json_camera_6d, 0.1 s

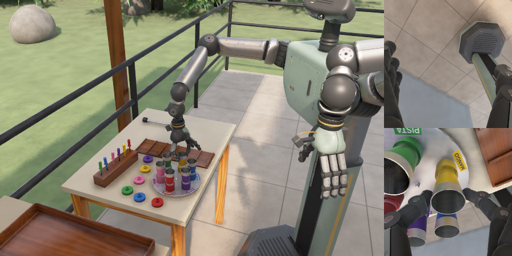R -45 127 1524, 10 90 43, 70 -37 61, 36, tips 0 -28 145, 23 91 138, 0 26 146, -23 91 138. L 330 120 874, -1 86 50, -24 -49 84, 126, tips 0 76 145, 23 -74 147, 0 -74 147, -23 -74 147. Base. Camera 974, 1 -87 -50
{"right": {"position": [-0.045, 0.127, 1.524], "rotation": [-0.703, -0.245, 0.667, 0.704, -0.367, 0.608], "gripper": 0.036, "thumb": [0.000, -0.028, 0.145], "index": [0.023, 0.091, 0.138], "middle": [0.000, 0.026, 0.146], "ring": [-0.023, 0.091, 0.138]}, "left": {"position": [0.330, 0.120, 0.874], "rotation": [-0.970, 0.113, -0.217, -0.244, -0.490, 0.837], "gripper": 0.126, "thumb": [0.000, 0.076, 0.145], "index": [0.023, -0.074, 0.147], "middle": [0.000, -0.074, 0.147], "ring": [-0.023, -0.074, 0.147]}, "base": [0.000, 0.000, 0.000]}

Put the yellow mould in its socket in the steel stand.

{"right": {"position": [-0.045, 0.127, 1.524], "rotation": [-0.703, -0.245, 0.668, 0.705, -0.367, 0.607], "gripper": 0.037, "thumb": [0.000, -0.029, 0.145], "index": [0.023, 0.091, 0.138], "middle": [0.000, 0.027, 0.146], "ring": [-0.023, 0.091, 0.138]}, "left": {"position": [0.331, 0.119, 0.874], "rotation": [-0.970, 0.113, -0.217, -0.244, -0.490, 0.837], "gripper": 0.126, "thumb": [0.000, 0.076, 0.145], "index": [0.023, -0.074, 0.147], "middle": [0.000, -0.074, 0.147], "ring": [-0.023, -0.074, 0.147]}, "base": [0.000, 0.000, 0.000]}
